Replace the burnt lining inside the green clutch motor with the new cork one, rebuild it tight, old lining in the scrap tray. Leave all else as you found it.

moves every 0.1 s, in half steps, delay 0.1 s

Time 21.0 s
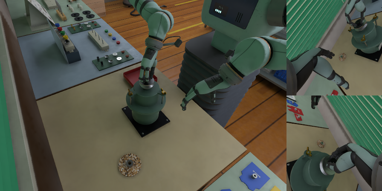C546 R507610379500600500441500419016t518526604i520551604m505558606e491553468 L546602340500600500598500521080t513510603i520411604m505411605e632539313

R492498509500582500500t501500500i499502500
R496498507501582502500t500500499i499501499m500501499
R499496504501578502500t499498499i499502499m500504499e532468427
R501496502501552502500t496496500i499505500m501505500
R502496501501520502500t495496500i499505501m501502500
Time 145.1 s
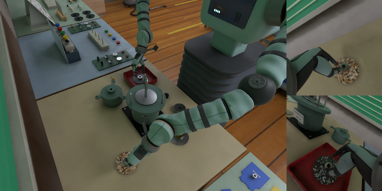C546 R498658445520596478427500432029t513511604i513569606m505536562e507574531 L491658320476595519564500577002t513471604i513450604m505463556e583583337

L503488503t500495500i501504500
Lt499495500i500504500
Lt499495500i500505500
L499504502500498500500t500508500i499494500
L489518503500494500500t500514500i499487500
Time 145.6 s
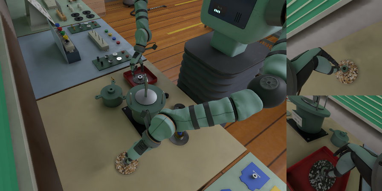C546 R497656443519596480428500431034t513507604i513571606m505536562e505572530 L491653321477595520566500575000t512467605i514453605m505463562e585581333

L484524503500492500500t500520500i499481500
L484522503501492502500
L489514503501494502500
L497504503
hold
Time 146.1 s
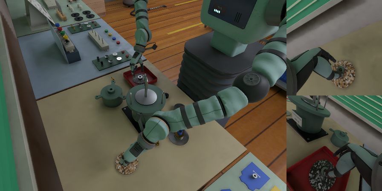C546 R497656443519596480428500431034t513507604i513571606m505536562e505572530 L487659322476595519562500579024t512486605i513435606m505463562e579585342

hold
hold
L505514496
L507532496
L506530498
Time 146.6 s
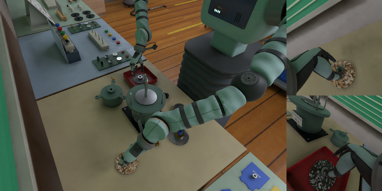C546 R497656443519596480428500431034t513507604i513571606m505536562e505572530 L487661322476595519561500579025t512487605i512434606m505463562e578586344

L504520499
L504508499
L504500501
hold
Lt500496500i500504500
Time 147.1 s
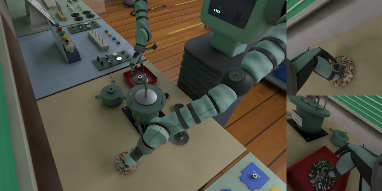C546 R497656443519596480428500431034t513507604i513571606m505536562e505572530 L488667321476595519561500579025t512487605i512434606m505463562e574589351

Lt500494500i500506500
Lt500494500
Lt500494500i500506500
Lt500495500i500506500
Lt500495500i500506500
